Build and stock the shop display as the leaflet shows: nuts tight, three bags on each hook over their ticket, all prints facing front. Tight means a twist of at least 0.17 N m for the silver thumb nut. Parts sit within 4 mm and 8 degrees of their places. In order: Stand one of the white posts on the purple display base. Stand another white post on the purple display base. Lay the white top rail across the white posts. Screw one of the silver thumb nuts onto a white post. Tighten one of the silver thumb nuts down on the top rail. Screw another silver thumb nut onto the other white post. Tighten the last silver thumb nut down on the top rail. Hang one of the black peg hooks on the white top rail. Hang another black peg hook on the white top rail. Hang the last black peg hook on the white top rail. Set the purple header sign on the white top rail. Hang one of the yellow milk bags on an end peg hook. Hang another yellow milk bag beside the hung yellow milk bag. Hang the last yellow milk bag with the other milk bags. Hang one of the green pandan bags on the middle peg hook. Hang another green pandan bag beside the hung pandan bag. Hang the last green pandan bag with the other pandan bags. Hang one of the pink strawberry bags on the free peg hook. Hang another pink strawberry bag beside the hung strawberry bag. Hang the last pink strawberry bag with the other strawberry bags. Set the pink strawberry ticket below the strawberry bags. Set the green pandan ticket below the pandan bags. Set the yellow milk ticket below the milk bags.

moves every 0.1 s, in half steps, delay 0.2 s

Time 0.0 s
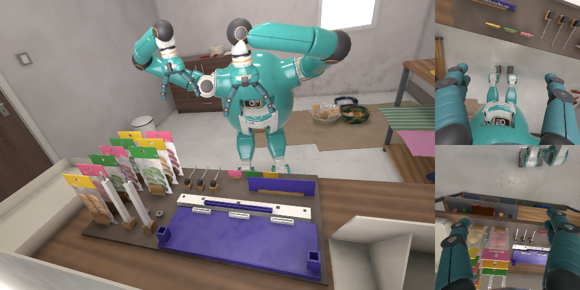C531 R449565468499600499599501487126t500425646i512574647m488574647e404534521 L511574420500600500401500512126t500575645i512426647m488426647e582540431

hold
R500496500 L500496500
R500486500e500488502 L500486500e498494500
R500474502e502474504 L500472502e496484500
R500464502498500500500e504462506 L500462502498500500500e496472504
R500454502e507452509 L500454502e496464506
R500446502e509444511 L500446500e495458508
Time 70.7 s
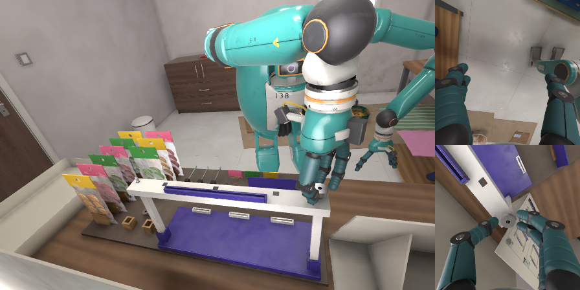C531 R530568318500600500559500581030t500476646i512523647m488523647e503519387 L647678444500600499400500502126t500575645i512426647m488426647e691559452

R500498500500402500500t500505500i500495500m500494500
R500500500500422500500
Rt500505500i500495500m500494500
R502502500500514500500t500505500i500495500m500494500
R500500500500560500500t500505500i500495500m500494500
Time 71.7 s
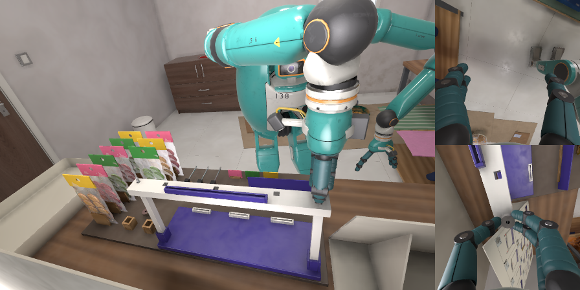C531 R530568318500600500562500579015t500482645i512515646m488515647e502519387 L647678444500600499400500502126t500575645i512426647m488426647e691559452

R500500502498608500500i500489496
R500500502498608500500
R500500502498610500500
R500500500498610500500e502494502
R502500500498608500500
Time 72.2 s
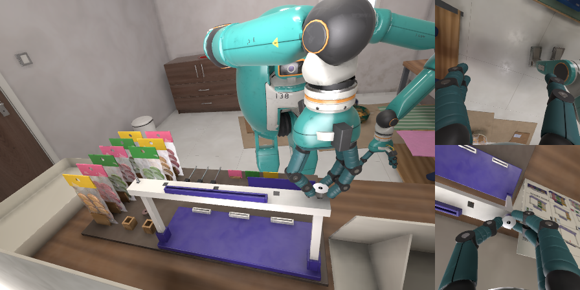C531 R530568318499600499599501490013t500484645i512514646m488515647e501519387 L647678444500600499400500502126t500575645i512426647m488426647e691559452

R502500502498608500500
R502500502498610500500
R500500500498610500500
R502500500498608500500
R502500500498608500500e506494500
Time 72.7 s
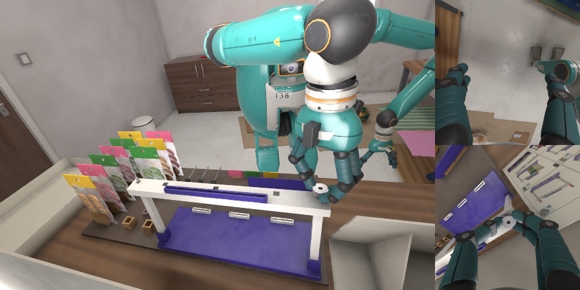C531 R530568319499600499544500410013t500484645i512514646m488515647e501519387 L647678444500600499400500502126t500575645i512426647m488426647e691559452

R502500500498608500500
R502500500498608500500
R502500500498608500500
R502500500498610500500
R500500498498610500500
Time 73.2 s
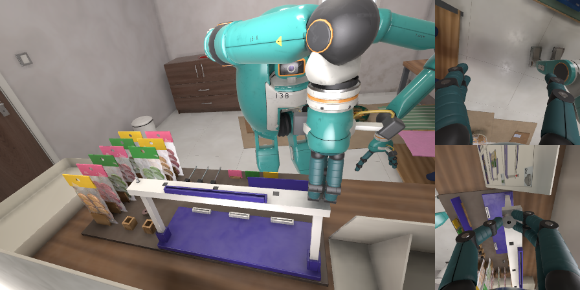C531 R531568319499600500448499415013t500485645i512515646m488515647e503519387 L647678444500600499400500502126t500575645i512426647m488426647e691559452

R500500498498608500500
R500498500498608500500
R500500500498608500500e504494500
R500500498498608500500
R500498498498610500500
